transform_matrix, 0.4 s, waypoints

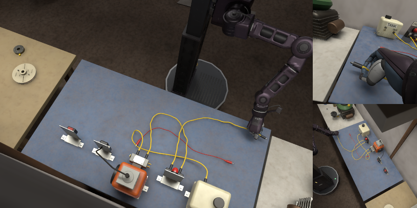R 387 -513 38, 46 -10 -88, -22 -98 0, 0, tips 15 30 90, 16 46 92, 6 37 55, -8 34 50, -18 34 45. Base. Camera 43 -1055 1197, -14 39 -91, 92 39 2
matrix: 0.859 -0.221 0.461 0.387 -0.196 -0.975 -0.102 -0.513 0.472 -0.003 -0.882 0.038; gripper: 0.000; thumb: 0.015 0.030 0.090; index: 0.016 0.046 0.092; middle: 0.006 0.037 0.055; ring: -0.008 0.034 0.050; little: -0.018 0.034 0.045
base: 0.000 0.000 0.000

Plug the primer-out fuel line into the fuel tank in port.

matrix: 0.863 -0.219 0.456 0.387 -0.196 -0.976 -0.099 -0.514 0.466 -0.004 -0.885 0.088; gripper: 0.001; thumb: 0.015 0.034 0.089; index: 0.016 0.043 0.090; ring: -0.008 0.035 0.049; little: -0.018 0.034 0.044
